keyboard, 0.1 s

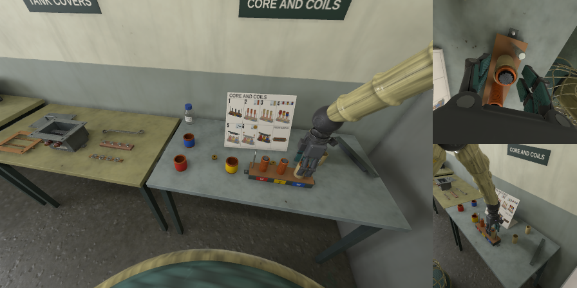R 354 544 449, 0 100 0, -19 0 -98, 64. Base. Camera 641, 0 68 73, 100 0 0

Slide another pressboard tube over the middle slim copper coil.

> r17
